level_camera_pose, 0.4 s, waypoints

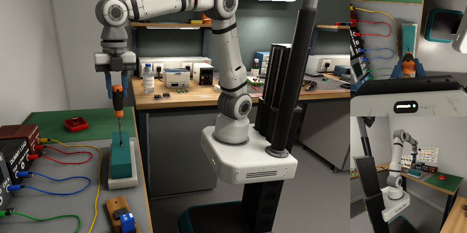R -169 219 679, 0 100 0, 94 0 35, 31. Base. Camera 481, 1 39 92, 100 -2 0
R458555420500600500594500535031 B500500500

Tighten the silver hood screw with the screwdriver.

R458554420500600500591500541021 B501500500
